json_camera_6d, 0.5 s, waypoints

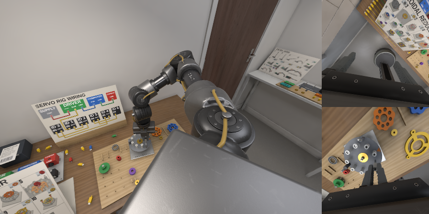R -86 178 728, 0 75 67, 100 -4 5, 12. L -588 336 88, 0 74 67, 50 -58 64, 110. Base. Head -60 42. Camera 754, 0 -74 -67
{"right": {"position": [-0.086, 0.178, 0.728], "rotation": [-0.067, -0.665, 0.744, 0.998, -0.044, 0.050], "gripper": 0.012}, "left": {"position": [-0.588, 0.336, 0.088], "rotation": [-0.866, -0.334, 0.373, 0.500, -0.579, 0.644], "gripper": 0.110}, "base": [0.000, 0.000, 0.000], "head": [-1.047, 0.732]}

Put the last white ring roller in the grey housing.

{"right": {"position": [-0.087, 0.185, 0.735], "rotation": [-0.067, -0.665, 0.744, 0.998, -0.044, 0.050], "gripper": 0.008}, "left": {"position": [-0.588, 0.336, 0.088], "rotation": [-0.866, -0.334, 0.372, 0.500, -0.579, 0.644], "gripper": 0.110}, "base": [0.000, 0.000, 0.000], "head": [-1.046, 0.732]}
